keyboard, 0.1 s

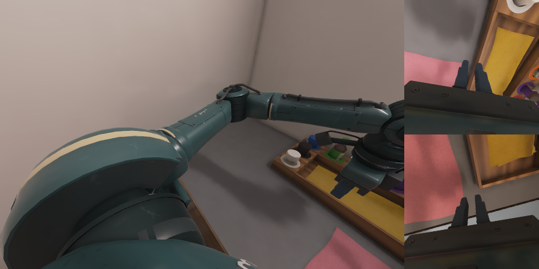R 466 312 25, 11 99 7, 83 -13 55, 15. L 350 314 196, 11 99 7, 82 -12 55, 15. Base. Camera 421, 0 58 81, 100 0 0

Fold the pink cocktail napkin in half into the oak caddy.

R> a12 f5 s19 e1 j1 L> a12 f5 s18 k1 e1
